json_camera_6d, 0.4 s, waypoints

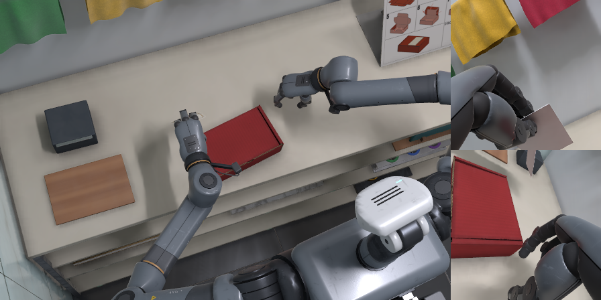R 181 -132 1837, -6 34 94, -99 -16 -1, 25, tips 17 17 124, 26 75 124, 6 44 75, -13 40 67. L -90 -76 1709, -15 -37 92, 28 87 40, 0, tips 17 -39 122, 24 -52 124, 6 -52 124, -13 -42 57. Base. Camera 1779, 6 -34 -94
{"right": {"position": [0.181, -0.132, 1.837], "rotation": [-0.151, 0.925, -0.349, -0.986, -0.164, -0.006], "gripper": 0.025, "thumb": [0.017, 0.017, 0.124], "index": [0.026, 0.075, 0.124], "middle": [0.006, 0.044, 0.075], "ring": [-0.013, 0.040, 0.067]}, "left": {"position": [-0.090, -0.076, 1.709], "rotation": [0.948, -0.318, 0.024, 0.283, 0.874, 0.396], "gripper": 0.000, "thumb": [0.017, -0.039, 0.122], "index": [0.024, -0.052, 0.124], "middle": [0.006, -0.052, 0.124], "ring": [-0.013, -0.042, 0.057]}, "base": [0.000, 0.000, 0.000]}

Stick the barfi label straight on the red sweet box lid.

{"right": {"position": [0.181, -0.132, 1.837], "rotation": [-0.152, 0.925, -0.349, -0.986, -0.164, -0.006], "gripper": 0.025, "thumb": [0.017, 0.017, 0.124], "index": [0.026, 0.074, 0.125], "middle": [0.006, 0.044, 0.075], "ring": [-0.013, 0.040, 0.067]}, "left": {"position": [0.063, -0.058, 1.753], "rotation": [0.941, -0.329, 0.076, 0.219, 0.766, 0.604], "gripper": 0.000, "thumb": [0.018, -0.046, 0.120], "index": [0.024, -0.047, 0.122], "middle": [0.006, -0.049, 0.122], "ring": [-0.013, -0.042, 0.057]}, "base": [0.000, 0.000, 0.000]}
